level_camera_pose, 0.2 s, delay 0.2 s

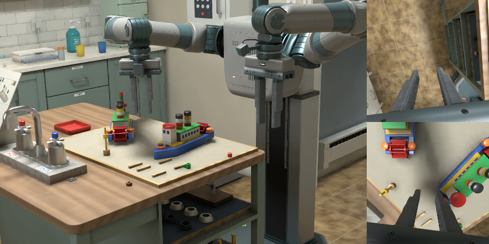R -144 454 1771, 1 100 0, 100 -1 -8, 34. L 208 401 1411, 0 100 0, -65 0 76, 40. Base. Camera 611, -1 27 96, 100 3 0
R464614693501600500600499492034 L552600603500600500435500576040 B500500500

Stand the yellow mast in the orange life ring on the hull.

R438617688500600499600500492034
